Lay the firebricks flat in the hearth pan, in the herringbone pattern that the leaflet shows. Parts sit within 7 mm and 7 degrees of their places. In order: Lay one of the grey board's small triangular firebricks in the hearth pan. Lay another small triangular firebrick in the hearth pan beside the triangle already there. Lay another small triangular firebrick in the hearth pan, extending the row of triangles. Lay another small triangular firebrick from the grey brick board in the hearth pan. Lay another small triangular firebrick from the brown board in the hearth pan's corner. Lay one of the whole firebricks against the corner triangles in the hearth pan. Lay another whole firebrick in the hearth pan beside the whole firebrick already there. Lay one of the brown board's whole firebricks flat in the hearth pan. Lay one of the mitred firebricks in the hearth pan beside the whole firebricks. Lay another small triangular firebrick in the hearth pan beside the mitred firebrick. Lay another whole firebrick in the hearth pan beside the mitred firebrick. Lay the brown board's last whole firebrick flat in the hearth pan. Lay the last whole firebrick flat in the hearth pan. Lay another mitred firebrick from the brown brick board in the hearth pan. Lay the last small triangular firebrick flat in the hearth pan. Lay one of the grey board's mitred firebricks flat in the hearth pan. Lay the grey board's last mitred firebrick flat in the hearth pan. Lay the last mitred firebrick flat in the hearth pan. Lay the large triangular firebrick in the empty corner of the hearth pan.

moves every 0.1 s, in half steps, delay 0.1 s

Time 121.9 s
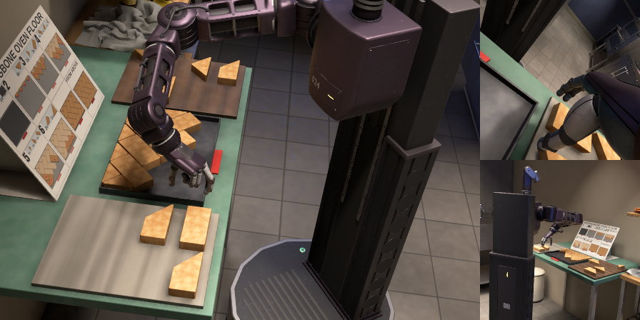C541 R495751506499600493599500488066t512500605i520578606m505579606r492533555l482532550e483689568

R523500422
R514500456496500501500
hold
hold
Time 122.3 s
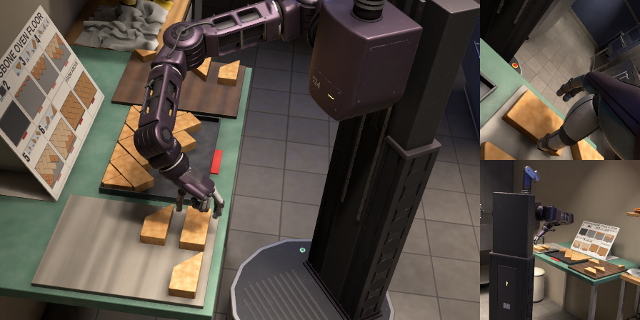C541 R500751492499599490600500490066t512500605i520578606m505579606r492533555l482532550e486690558

R500500500
hold
hold
R500526498500500502500
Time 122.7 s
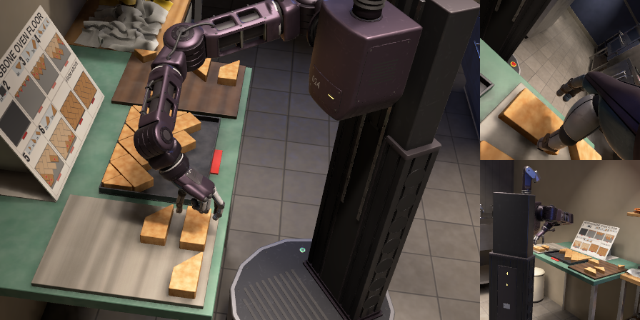C541 R499751492499599489600500490066t512500605i520578606m505579606r492533555l482532550e486690559

R498552498
R498560498
R500544498t500504500i500496500m500495500
R502522498t500510500i500490500m500489500
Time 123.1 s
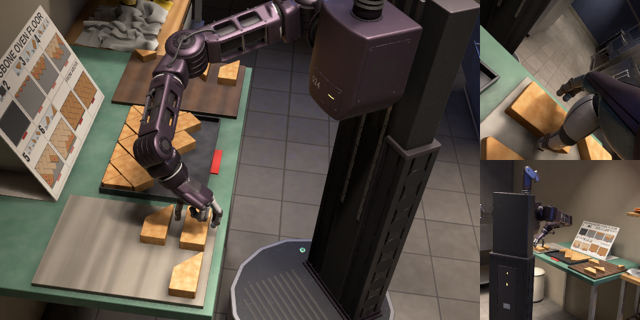C541 R499759492499599490600500490066t512500605i520578606m505579606r492533555l482532550e488696557

Rt500510500i500490500m500489500
Rt500509499i500490499m500495499
Rt500501500i499500500
Rt501510500i499498500m500494499r500501498l500501499
